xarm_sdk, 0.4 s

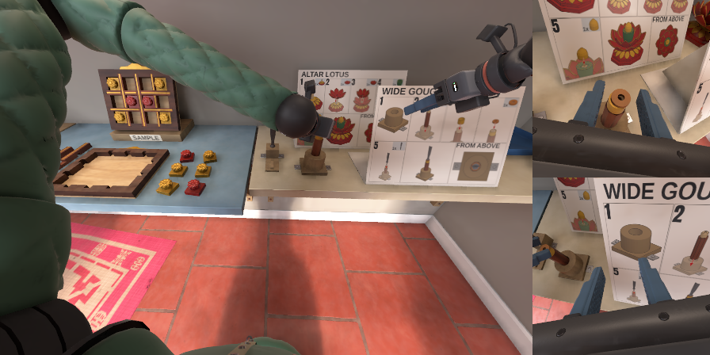R 658 -288 242, 64 34 -69, 47 -88 0, 44. L 679 -63 156, 79 -38 -48, -42 -91 3, 42. Base. Camera 142 12 411, 74 13 -66, 18 -98 0
right.set_servo_cartesian([657.8, -288.4, 242.5, -179.7, -46.4, 27.6])
right.set_gripper_position(337)
left.set_servo_cartesian([679.0, -63.0, 156.0, 176.1, -60.9, -21.5])
left.set_gripper_position(322)
base.move(0.0, 0.0, 0.0)

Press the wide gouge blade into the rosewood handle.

right.set_servo_cartesian([657.7, -288.3, 242.5, -179.8, -46.4, 27.6])
left.set_servo_cartesian([662.2, -36.8, 166.5, 176.3, -58.9, -18.3])
